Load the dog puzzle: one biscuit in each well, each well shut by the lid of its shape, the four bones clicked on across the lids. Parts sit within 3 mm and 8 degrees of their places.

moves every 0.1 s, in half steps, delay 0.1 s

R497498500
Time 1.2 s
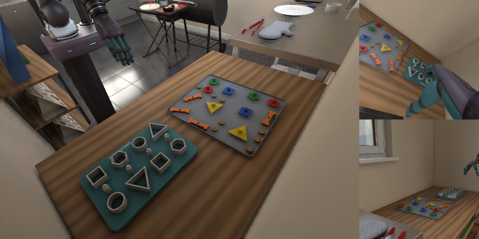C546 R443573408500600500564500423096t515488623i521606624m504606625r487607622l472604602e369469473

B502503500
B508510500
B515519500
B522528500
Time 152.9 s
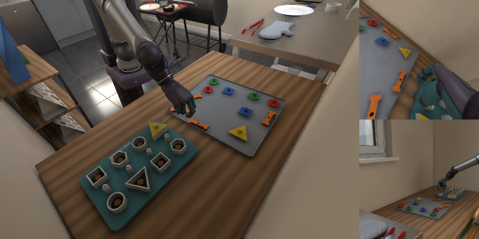C546 R501616373505600502575498434026t515526624i524567625m506567625r491539564l479539559e426526451

R625500532498500503500r500501501
R623498533r500501501
R623498533499502502500
R623498533499502502500
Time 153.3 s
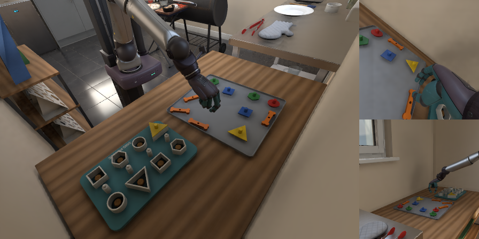C546 R521616378503600501575498434026t515526624i524567625m506567625r491540565l479539560e440529451

R625500532499502502500
R625500532
R623506533499502502500
R617516532
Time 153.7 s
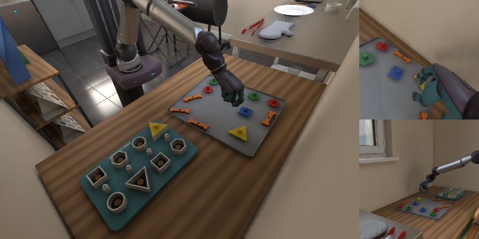C546 R547616384502600501574499433026t515526624i524567625m506567625r491540566l479539560e456534452

R598534528499502502500
R572548519
R539548511497502500500
R515538506
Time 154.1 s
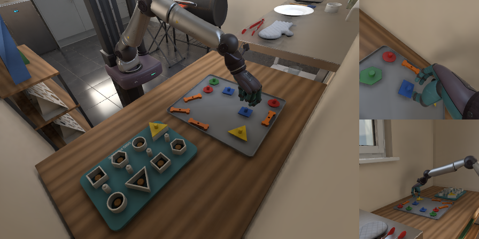C546 R563621389500600501574500432026t515526624i524567625m506567625r491540566l479539560e470543452

R502522501
R497512500500500500500
hold
hold
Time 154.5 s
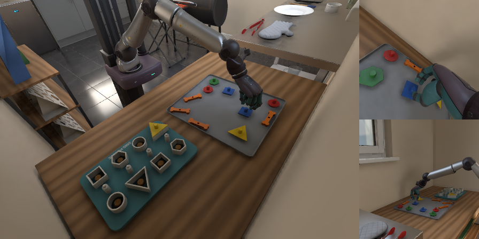C546 R565627389500600500573500432026t515526624i524567625m506567625r491540566l479539560e473545453

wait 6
R496512499
R496528499
R496534499
R497528500
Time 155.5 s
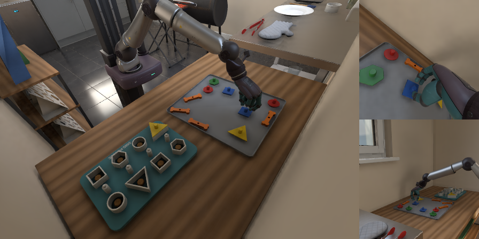C546 R565629389500600500573500432026t515526624i524567625m506567625r491540566l479539560e474546452

R497514500
R497506500
hold
hold
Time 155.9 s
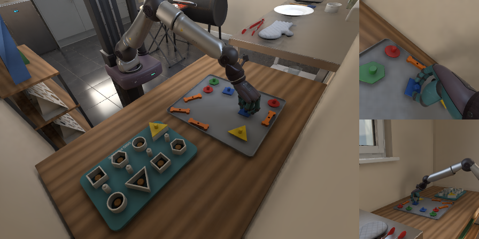C546 R565633389500600500573500432026t515526624i524567625m506567625r491540566l479539560e475547452

hold
Rt500504500i500495500m500496500
hold
Ri500495500m500496500
Rt499503500i500495500m500496500
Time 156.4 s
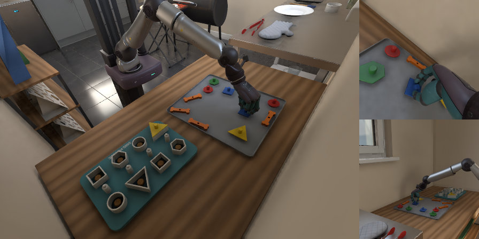C546 R565634389500600500573500432019t516529624i524563625m506563625r491540566l479539560e475547452

Ri500495500m500496500
Rt500503500i500495500m500496500
Rt500503500i500494500m500495500
Rt500499500i500499499m500496500
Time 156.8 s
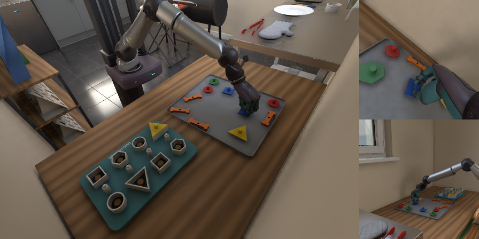C546 R565633389500600500573500432012t515532624i524558626m506559625r491540566l479539560e475547452

Ri499500499m500495500
Rm500495500
Rt501504500i499497500m500500499
Rt501510498i499495499m500499498r499500498l500500498
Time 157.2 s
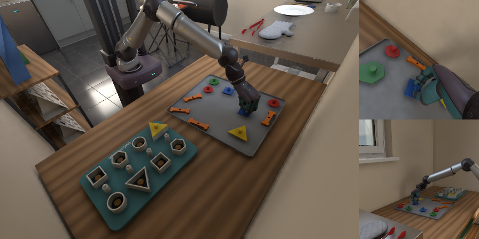C546 R565633389500600500573500432011t515530624i524558625m507554626r491540566l479539560e475547452

R497494500t501508498i500496499m500501499r500500497l501500497
R496478499m500499500
R492454497t501507498i499495498m499498499r500500497l501501497
R478426487i499494498r500500497
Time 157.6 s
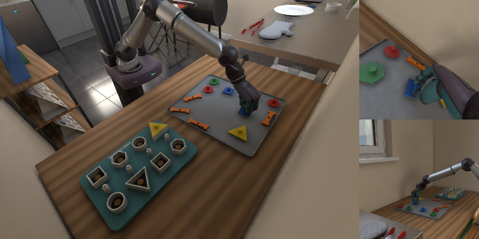C546 R564632389500600500573500432009t515532624i524557626m507556625r491540563l479539557e474547452

R460410474m500497499l500500498
R434416455500502500500r500500497l500500498
R413434443500504500500
R397456434t501507498m500499499r500501498l500501498
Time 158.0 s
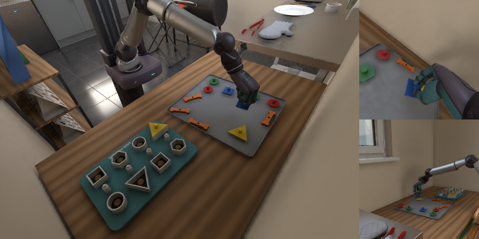C546 R559619385500600500573500432008t515532624i525557625m506554625r491540560l479540555e468541452

R392472431500504500500
R389486429500504500500
R390494427501506498500i498494498r499501498l500501499
R390498427
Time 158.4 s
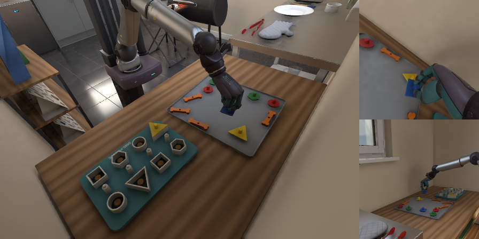C546 R540613372500600499571500430008t514533624i525557625m506555624r491541558l479541553e456536448

R389498429502504501500
R387498427500504500500m500499500r500502499
R389498429500506500500
R387498427
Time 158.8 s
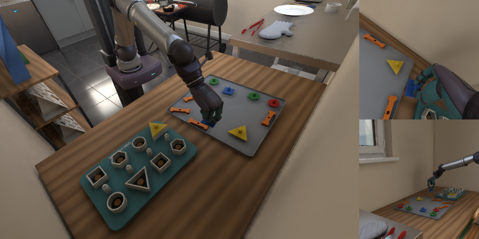C546 R518613357500600500569500427008t514533624i524557625m506555624r490542556l478541552e446535443

R389498429500504500500
R390498427500504500500
R390498427500506500500
R389500429
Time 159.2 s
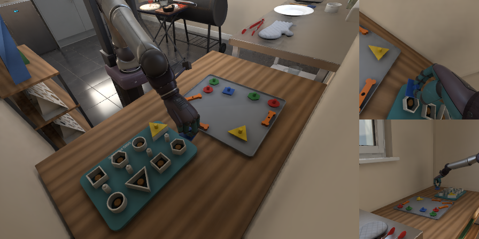C546 R499613344500600500567500425008t514533624i524557625m506555625r490543556l478541552e437536437

R390502430500504500500
R402506438500504500500
R419514448500506500500t502507499i498493498
R447520467
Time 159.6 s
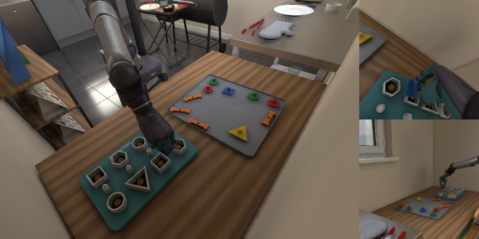C546 R480614331500600500564500424008t514533624i524557625m506555625r490543556l478541552e429540431

R471524482
R489522495
R496518499
R499512502
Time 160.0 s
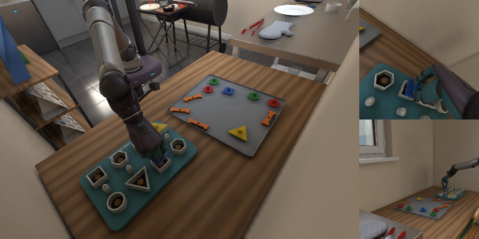C546 R475618328500600500563500423008t515532624i524557626m506555625r490543556l478541552e426543427

R500508503
hold
hold
hold
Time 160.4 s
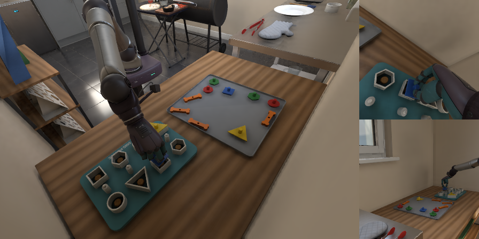C546 R475619328500600500563500423008t515532624i524557626m506555625r490543556l478541552e426543427

hold
hold
R500498503
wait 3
R500498503500502500500
R500502503500506500500
R500508500498510499500
R500510500498512499500t503507498m500500501
